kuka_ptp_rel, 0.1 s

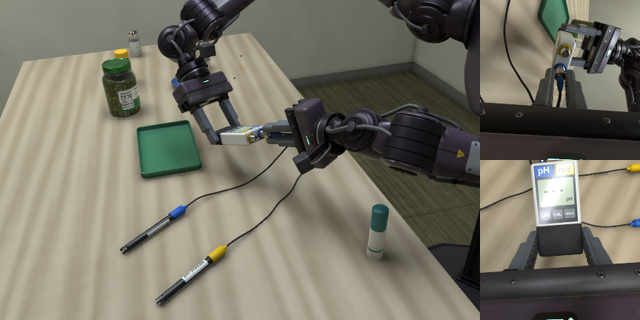R joints -22 121 -14 79 -13 76 45, 471 -469 88, 13 70 -71, 99 -10 9, 54. L joints 56 -16 -46 63 -57 -9 131, 465 -353 122, -6 -94 -33, 4 -34 94, 14. Torso joints 549. Camera 1073 128 565, -62 -57 -54, -66 75 -5

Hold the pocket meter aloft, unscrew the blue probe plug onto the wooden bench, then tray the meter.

R: GRIP(44.5)
L: GRIP(28.9)
